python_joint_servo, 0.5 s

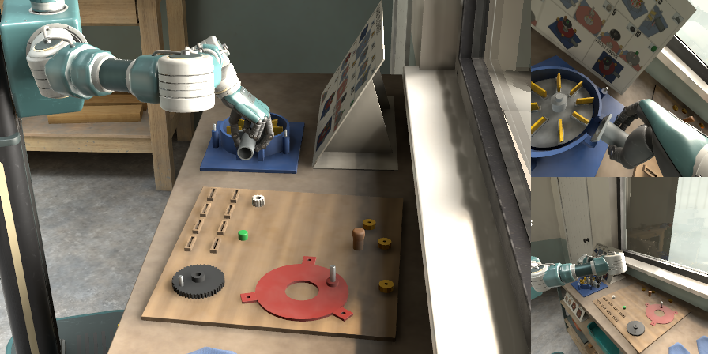R joints 103 51 -110 131 60 -81 103, 447 -121 69, -12 6 -99, 94 -30 -14, 29, tips 15 23 124, 24 67 125, 7 67 126, -10 43 56, -22 42 51. Torso joints 604. Base. Camera 152 -1812 906, 17 86 -47, 98 -21 -3
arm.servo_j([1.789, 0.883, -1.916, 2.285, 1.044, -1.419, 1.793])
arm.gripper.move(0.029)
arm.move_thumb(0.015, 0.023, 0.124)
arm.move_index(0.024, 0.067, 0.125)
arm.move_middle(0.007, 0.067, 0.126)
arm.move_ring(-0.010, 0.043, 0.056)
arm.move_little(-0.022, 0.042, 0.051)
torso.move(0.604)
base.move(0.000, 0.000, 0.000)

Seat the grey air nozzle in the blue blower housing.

arm.servo_j([1.780, 0.880, -1.920, 2.283, 1.032, -1.416, 1.798])
arm.gripper.move(0.014)
arm.move_thumb(0.016, 0.040, 0.120)
arm.move_index(0.023, 0.058, 0.123)
arm.move_middle(0.006, 0.058, 0.123)
arm.move_little(-0.021, 0.041, 0.052)
